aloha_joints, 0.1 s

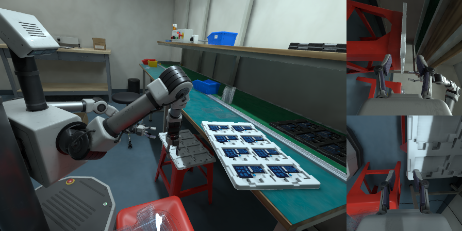R joints 147 37 120 -67 -35 -13, 459 -412 520, 6 -5 -100, 76 -65 8, 44. L joints 87 -17 52 117 -71 -59, 682 -140 462, 27 -96 -1, 1 0 100, 62. Torso joints 239. Camera -229 -709 1104, 83 38 -41, 45 -89 8
[1.521, -0.305, 0.903, 2.049, -1.236, -1.036, 0.64, 2.558, 0.653, 2.086, -1.162, -0.609, -0.222, 0.46, 0.239]

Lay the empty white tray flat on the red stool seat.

[1.615, -0.269, 1.071, 2.042, -1.311, -1.086, 0.64, 2.657, 0.628, 2.184, -1.145, -0.638, -0.174, 0.46, 0.239]
